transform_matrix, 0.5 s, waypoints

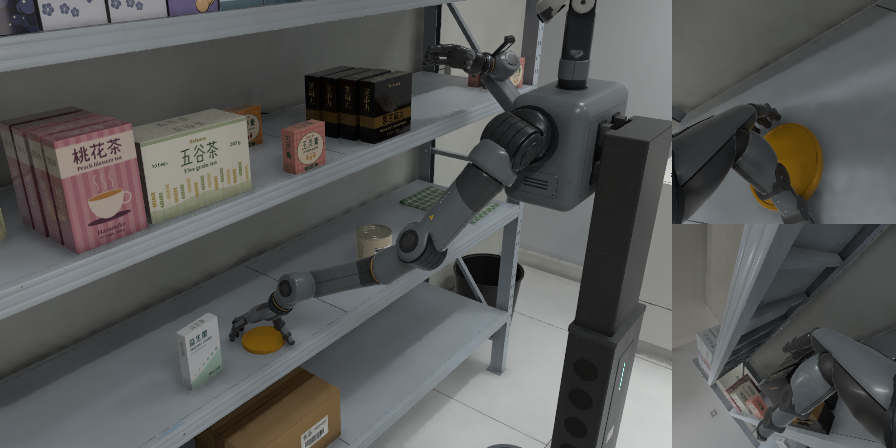R 455 -140 664, -14 99 -6, 94 15 31, 96, tips 17 -13 122, 29 106 124, 6 107 125, -18 107 121. L 603 475 8, 5 -4 -100, -92 -40 -3, 96, tips 17 30 114, 31 -121 114, 6 -122 115, -20 -122 112. Camera -484 1400 976, 61 -68 -41, -75 -66 -2
right matrix: -0.317 0.938 -0.137 0.455 0.014 0.149 0.989 -0.140 0.948 0.312 -0.060 0.664; gripper: 0.096; thumb: 0.017 -0.013 0.122; index: 0.029 0.106 0.124; middle: 0.006 0.107 0.125; ring: -0.018 0.107 0.121
left matrix: 0.397 -0.916 0.049 0.603 -0.916 -0.399 -0.043 0.475 0.059 -0.027 -0.998 0.008; gripper: 0.096; thumb: 0.017 0.030 0.114; index: 0.031 -0.121 0.114; middle: 0.006 -0.122 0.115; ring: -0.020 -0.122 0.112

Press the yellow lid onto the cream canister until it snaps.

right matrix: -0.318 0.938 -0.137 0.455 0.015 0.149 0.989 -0.140 0.948 0.312 -0.061 0.663
left matrix: 0.397 -0.916 0.049 0.603 -0.916 -0.399 -0.043 0.473 0.059 -0.028 -0.998 0.009; thumb: 0.017 0.024 0.117; index: 0.029 -0.109 0.122; middle: 0.006 -0.112 0.122; ring: -0.018 -0.111 0.119
